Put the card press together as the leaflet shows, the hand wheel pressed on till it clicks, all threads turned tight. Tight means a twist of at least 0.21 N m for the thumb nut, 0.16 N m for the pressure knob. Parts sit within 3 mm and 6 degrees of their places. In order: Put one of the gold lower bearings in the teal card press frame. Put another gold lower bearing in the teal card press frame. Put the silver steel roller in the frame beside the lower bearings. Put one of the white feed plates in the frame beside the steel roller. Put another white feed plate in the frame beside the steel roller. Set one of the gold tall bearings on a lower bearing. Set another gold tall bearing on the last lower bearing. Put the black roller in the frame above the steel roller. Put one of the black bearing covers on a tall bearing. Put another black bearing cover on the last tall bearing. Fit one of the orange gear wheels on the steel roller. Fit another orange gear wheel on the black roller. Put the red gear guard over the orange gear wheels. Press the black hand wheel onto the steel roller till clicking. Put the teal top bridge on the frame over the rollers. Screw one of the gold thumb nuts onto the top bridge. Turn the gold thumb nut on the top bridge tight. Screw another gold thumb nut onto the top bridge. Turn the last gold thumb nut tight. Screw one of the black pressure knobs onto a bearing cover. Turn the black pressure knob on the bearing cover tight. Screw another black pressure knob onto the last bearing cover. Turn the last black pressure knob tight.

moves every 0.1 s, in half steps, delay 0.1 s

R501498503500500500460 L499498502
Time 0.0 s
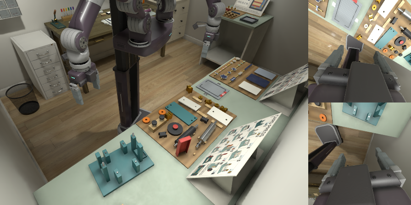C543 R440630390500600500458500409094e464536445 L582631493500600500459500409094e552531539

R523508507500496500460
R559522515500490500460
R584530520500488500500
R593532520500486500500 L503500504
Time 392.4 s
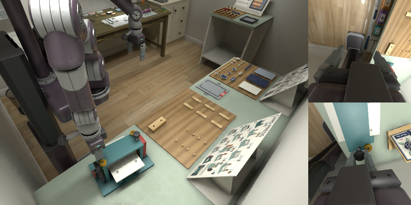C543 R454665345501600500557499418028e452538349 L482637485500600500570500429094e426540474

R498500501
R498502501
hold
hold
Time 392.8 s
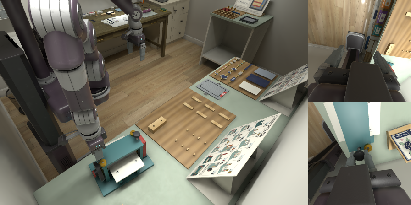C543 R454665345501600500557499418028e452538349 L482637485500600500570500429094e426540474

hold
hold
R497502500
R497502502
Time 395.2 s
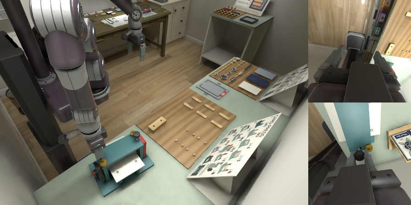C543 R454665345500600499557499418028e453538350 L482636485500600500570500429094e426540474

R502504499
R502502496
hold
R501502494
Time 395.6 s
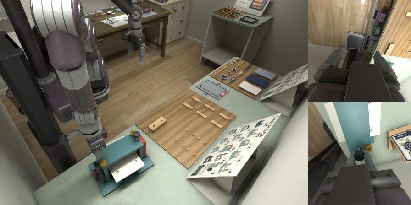C543 R454665345500600500557500418028e453538350 L482637485500600500570500429094e426540474

R498502494
hold
R496502498
R497500500
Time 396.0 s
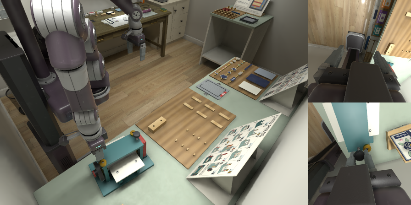C543 R454666344500600499557499418028e453538349 L482637485500600500570500429094e426540474

R498500501
R500502503
R500502503
R498502501
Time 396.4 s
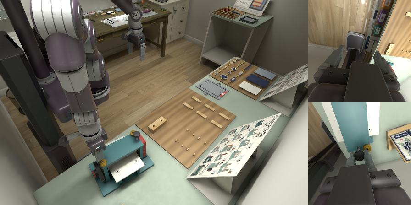C543 R454666344500600499557499418028e453539349 L482637485500600500570500429094e426540474

R498504501
R498504501501500502500
R498502501
R498502501
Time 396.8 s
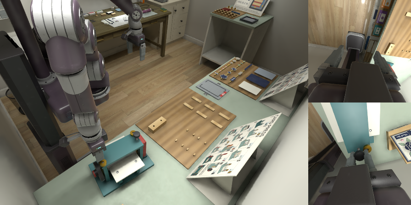C543 R454667344499600500557500418028e453540348 L482636485500600500570500429094e426540474

R498502501
R498502501
R498504501
R498504501
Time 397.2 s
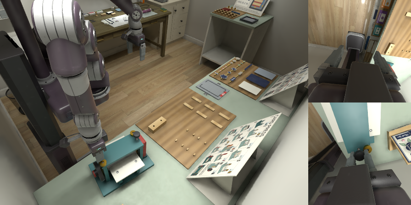C543 R454668344499600500557500418028e453540347 L482636485500600500570500429094e426540474

R498506501501500502500
hold
R500504503
hold
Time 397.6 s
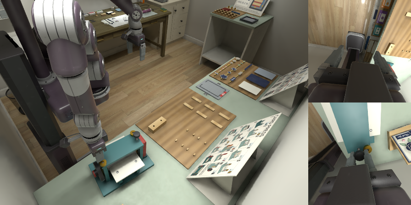C543 R454668344499600500557501418028e454540347 L482637485500600500570500429094e426540474

R500502503
R498502501
R498498501500500500500
hold
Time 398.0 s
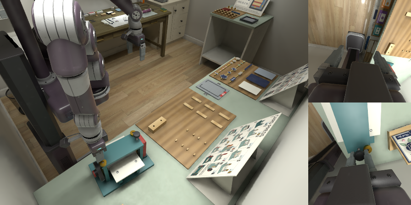C543 R454668344499600500557501418028e454540347 L482637485500600500570500429094e426541474

hold
hold
hold
R500498503500542500500
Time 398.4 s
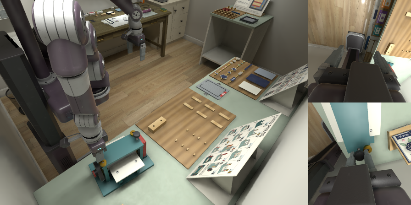C543 R454668344499600500557501418028e454540347 L482636485500600500570500429094e426540474

R501498502498586501500
R500498500497600500500
R502498499499600498500
R505498494497602500490
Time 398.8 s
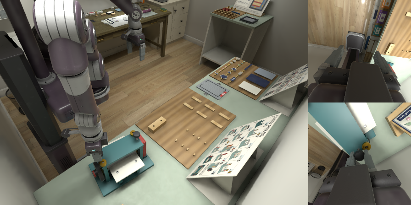C543 R453668345498600501500501400029e453541349 L482636485501600500570500429094e426540474

R506496488497602500490
R506496488496600498490
R507496485496602498500
R505496484496602501500
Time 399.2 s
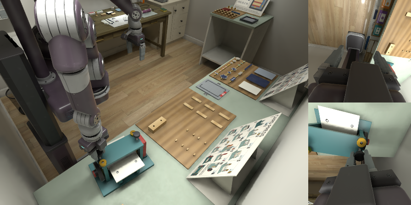C543 R453668346498600502430500429028e453541351 L482637486501600500570499429094e426540474

R504496482496600501500
R504496482494600499500
R503496480494600502500
R502496479494600502500
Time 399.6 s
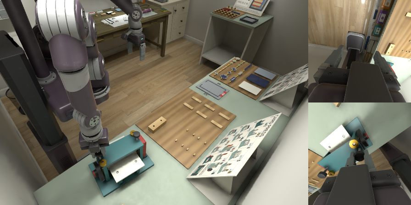C543 R454668347499600502400499498028e453541352 L482637486500600500570499429094e426540474

R502496479494602502500
R499498478494602502500
R499498478496602501500
R498496480496600501500
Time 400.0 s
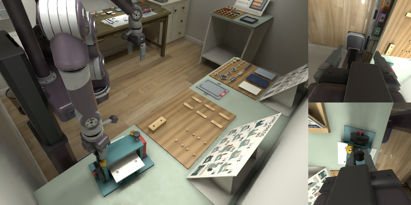C543 R454668346499600502434498575028e453541352 L482637486500600500570499429094e426540474

R498496480497602502500
R496498481497600502500
R494498482496600501500
R494498482496602501500
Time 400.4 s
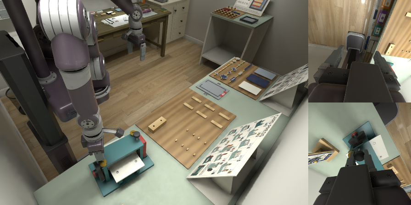C543 R454668346499600501497499600028e453541352 L482637486500600500570500429094e426540474

R494498482496600501500
R494498485496600501500
R494498485496600501500
R494498485496600501500
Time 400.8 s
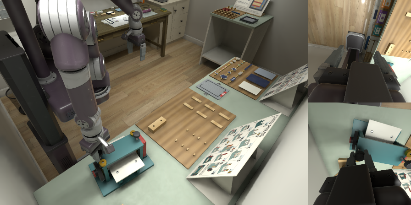C543 R454668346499600501567500574028e453541353 L482637486500600500570500429094e426540474

R495498486496594501511
R500498490497558502500
R505498494498512501500
R504496499498458501500
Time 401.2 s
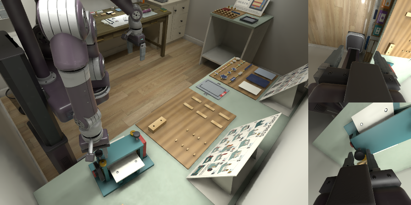C543 R454669345498600501596501528039e453541353 L482637485500600500570500429094e426540474

R501496504498418501500
R499496506500400500500
R498498504500396500500
R500500503500400500500
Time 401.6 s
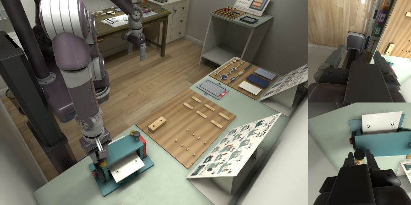C543 R455668345499600500561501579039e453541354 L482637485500600500570500429094e426540474

R500498503501400502500
R500498503501400502500
R498500501500400500500
R497500502500402500500
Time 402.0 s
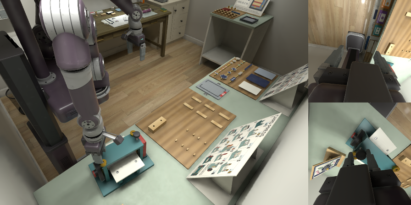C543 R455668345498600500487500599040e454541354 L482637485500600500570500429094e426540474

R496498501500400500500
R496498498500398500500
R496498498500400500500
R498498497500400500500
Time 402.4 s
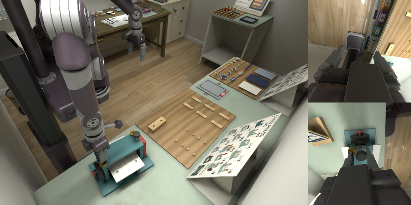C543 R455668345499600500415499553040e453541353 L482637485500600500570500429094e426540474

R499500498500400500500
R499500498500398500500
R498498501500398500500
R497498502500400500500
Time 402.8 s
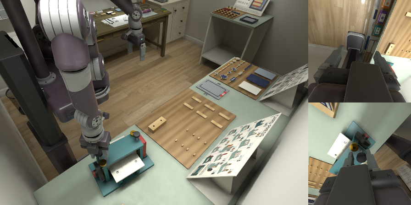C543 R455668345499600500403499478039e453541353 L482637485500600500570500429094e426540474

R497498502500400500500
R497498502500402500500
R497500502500400500500
R497500502500400500500
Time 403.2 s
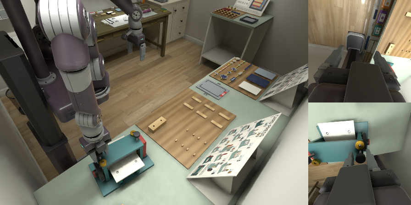C543 R455668344499600500439500421039e453541352 L482637485500600500570500429094e426540474

R498500504501400502500
R497500502501400502500
R497500502500400500500e507500483 Le500502500
R498498501498402501500
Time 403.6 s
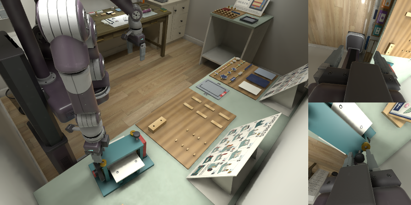C543 R455668345500600501513501401039e454541349 L482637485500600500570500429094e426541474

R498500501500400500500
R500500503500398500500e503502500
R498498501500406500500
R497498502500442500500
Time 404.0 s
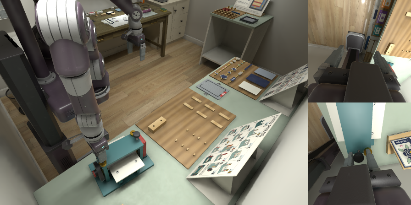C543 R455668345499600500578501438039e455541348 L482637485500600500570500429094e425541474

R498498501
hold
hold
hold
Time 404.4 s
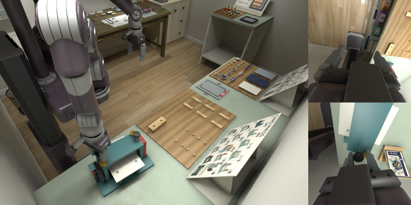C543 R455668345499600500587501452039e455541348 L482637485500600500570500429094e425541474

hold
R498498504
hold
R500500503
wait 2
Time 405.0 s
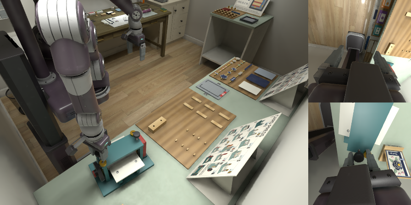C543 R455668345499600500587501451039e455541348 L482637485500600500570500429094e425541474

hold
R498498501500500500461
R498498501500508500500
R501498494497546500500
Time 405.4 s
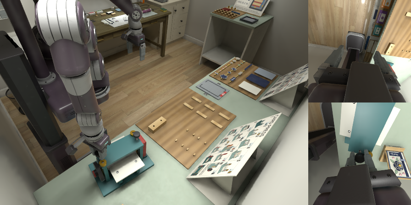C543 R455668346498600500584502445028e455541348 L482637485500600500570500429094e425541474

R501498494497588500500
R502498496497606500500
R502498496497608500500
R502498496497608500500
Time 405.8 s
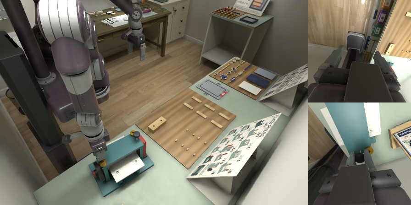C543 R455668345499600501519501402028e454541350 L482637485500600500570500429094e426541474

R502498496497610500500
R502498499497610500500
R502498499496608501500
R504498499497608502500
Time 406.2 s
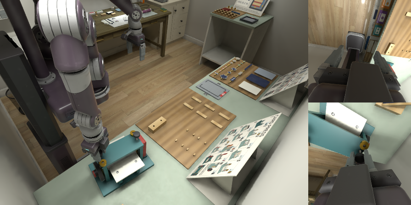C543 R454668345499600501448500414028e453541352 L482636485501600500570500429094e425541474

R504498499498608501500
R504496499497610500500
R506496501497608500500
R507496500497608500500
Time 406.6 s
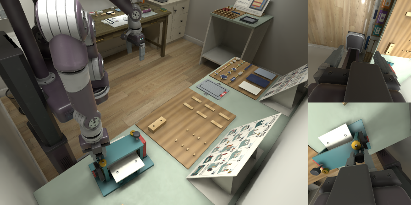C543 R454668345499600500400499491028e453541353 L481636485501600500570500429094e425541474

R507496500498610501500
R510496500498610501500
R512496499499608498500
R512496499499608498500
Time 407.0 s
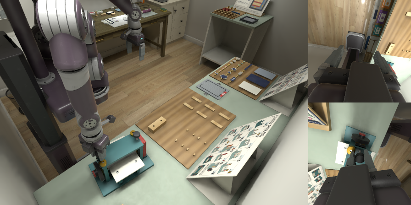C543 R453668345498600500420499560028e453542354 L481636485501600500570499429094e425541474

R513496498499610498500
R514496495498610497500
R515496494498608497500
R514496492498608497500
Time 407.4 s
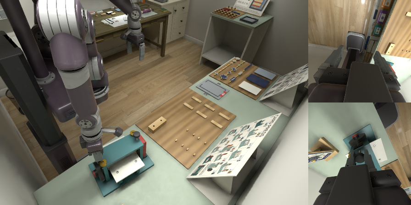C543 R453668346497600501492499600028e453542354 L481636485501600500570499429094e425541474

R516496491496608495500
R515496489495610496500
R513496488495608496500
R515496487495608496500
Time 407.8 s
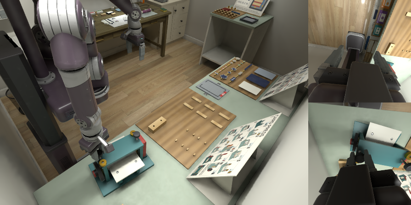C543 R453669347498600502575500566028e453542354 L481636486501600500570499429094e425541474

R514496485495600496511
R511496485493562497500
R505498496497514500500
R501496502500460500500
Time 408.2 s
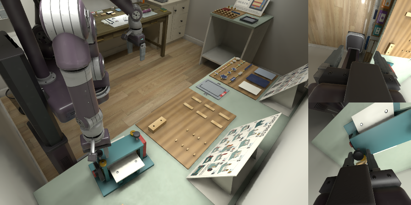C543 R455668345498600500594501534039e453541355 L482637485500600500570500429094e426541474

R498496504500418500500
R497498502500402500500
R497500502500398500500
R500500503500398500500
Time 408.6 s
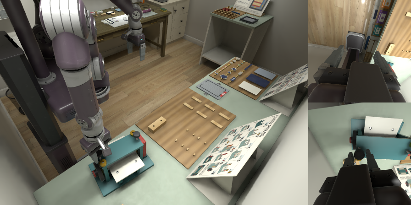C543 R455668345499600500541500591039e453541354 L482637485500600500570500429094e425541474

R500498503500398500500
R500498503501398502500
R498498504501400502500
R497498502500402500500
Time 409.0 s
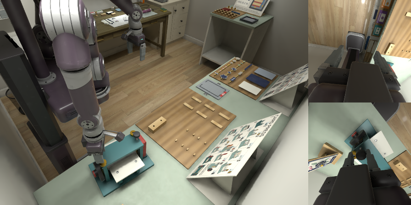C543 R455668345498600500473499596040e454541353 L482637485500600500570500429094e425541474

R496498501500400500500
R497498500500400500500
R499500498500400500500
R499500498500400500500
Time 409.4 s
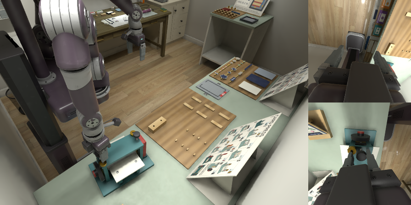C543 R455668345499600500413499549040e454541353 L482637485500600500570500429094e425541474

R499500498500400500500
R500498500500400500500
R498498501500400500500
R498498501500400500500
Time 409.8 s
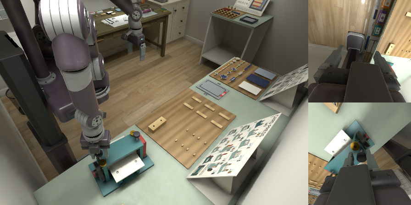C543 R455668345499600500404499473039e454541353 L482637485500600500570500429094e425541474

R497500502500402500500
R497500502500400500500
R497498502500400500500
R497498502501400502500
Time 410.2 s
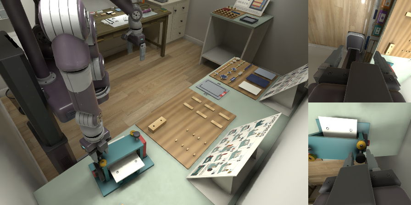C543 R455668345499600500451500413039e454541353 L482637485500600500570500429094e425541474

R497500502501400502500e503500488 Le500498500
R498500501500400500500
R498498504502398499500
R497498502502400499500
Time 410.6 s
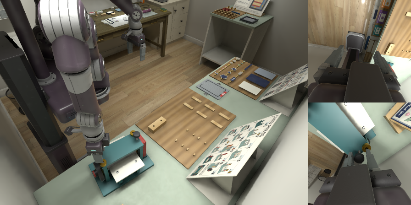C543 R455668345499600501536501407039e454541351 L482637485500600500570500429094e426541474

R497500502500402500500
R498500501500400500500
R500500500500406500500
R498498501500442500500
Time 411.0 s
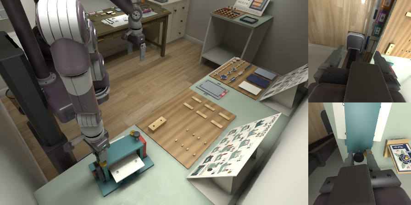C543 R455668345499600500586501449039e455541348 L482637485500600500570500429094e426541474

R497498502500482500500
hold
hold
R500498500500502500461
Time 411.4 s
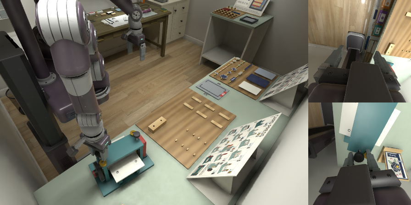C543 R455668345498600500590501456039e455541347 L482637485500600500570500429094e426541474

R500498500500508500500
R500500500499544498500
R502500496497582500500
R502498496497600500500
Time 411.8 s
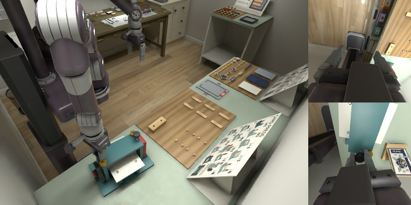C543 R455668346499600501571501430028e455541348 L482637485501600500570500429094e426541474

R502498496497604500500
R502498496497604500500
R502498496497604500500
R503498498497604500500
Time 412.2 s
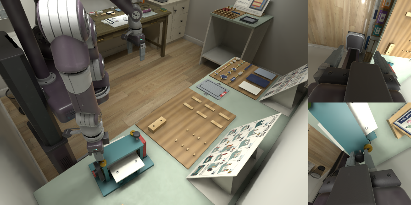C543 R455668345499600501490501400028e454541351 L482637485500600500570500429094e426541474

R503498498497602500500
R503498498497604500500
R504498499497604502500
R504498499497604502500
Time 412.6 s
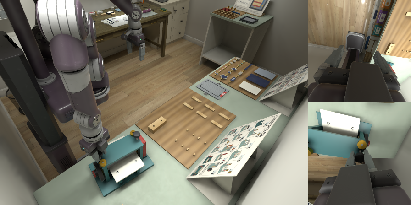C543 R454668345499600501430500429028e454541352 L482636485501600500570500429094e426541474

R506498498497604500500
R507498500497602500500
R507498500497604500500
R509498499499604498500
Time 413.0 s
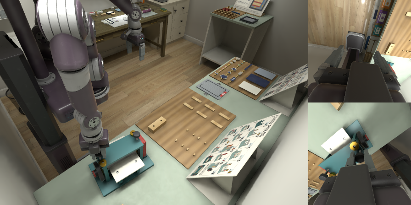C543 R454668345499600500401499510028e453541353 L481636485501600500570500429094e426541474

R509498499499604498500
R510498497499604498500
R512498496499604498500
R512498496499604498500
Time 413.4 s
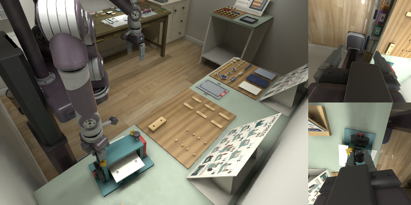C543 R453668345498600500430498571028e453541354 L481636485501600500570499429094e426541474

R514498495498604497500
R514498495498602497500
R514498492498602497500
R514498492498604497500
